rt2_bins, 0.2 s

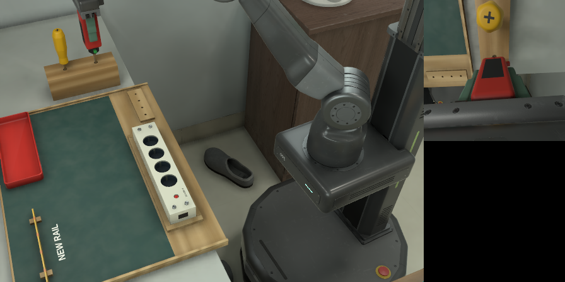R 559 -462 171, 1 -2 -100, -3 -100 2, 42. Camera 789 701 910, -32 -63 -71, -89 45 0

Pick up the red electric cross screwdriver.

0 128 128 146 128 128 128 182
